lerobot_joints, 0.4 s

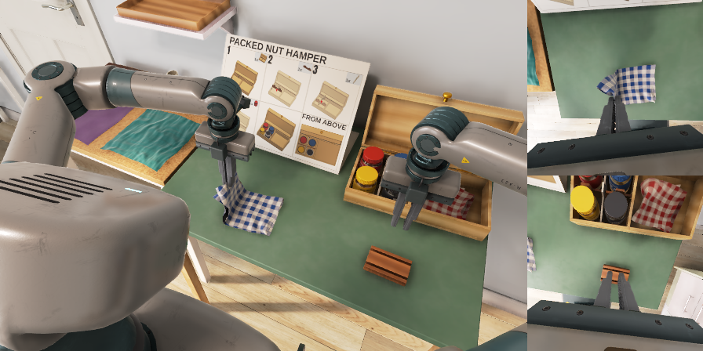R joints 104 54 -102 120 -83 86 -111, 520 -281 919, 0 0 -100, -8 -100 0, 14. L joints 96 34 -95 115 93 -91 80, 533 144 902, 0 8 -100, -2 -100 -8, 3. Torso joints 625. Base. Camera 28 -169 1569, 61 26 -75, 33 -94 -5
{"right_j1.pos": 104.1, "right_j2.pos": 54.3, "right_j3.pos": -101.7, "right_j4.pos": 119.6, "right_j5.pos": -83.4, "right_j6.pos": 85.7, "right_j7.pos": -110.9, "right_grip.pos": 11, "left_j1.pos": 96.3, "left_j2.pos": 33.6, "left_j3.pos": -94.8, "left_j4.pos": 114.8, "left_j5.pos": 93.3, "left_j6.pos": -91.3, "left_j7.pos": 79.9, "left_grip.pos": 2, "t1.pos": 624.8, "forward.pos": 0.0, "left.pos": 0.0, "turn_left.pos": 0.0}

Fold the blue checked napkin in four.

{"right_j1.pos": 104.0, "right_j2.pos": 54.3, "right_j3.pos": -101.7, "right_j4.pos": 119.7, "right_j5.pos": -83.4, "right_j6.pos": 85.6, "right_j7.pos": -110.9, "right_grip.pos": 11, "left_j1.pos": 94.3, "left_j2.pos": 16.8, "left_j3.pos": -101.7, "left_j4.pos": 106.0, "left_j5.pos": 90.4, "left_j6.pos": -98.5, "left_j7.pos": 87.3, "left_grip.pos": 4, "t1.pos": 625.1, "forward.pos": 0.0, "left.pos": -0.1, "turn_left.pos": 0.0}
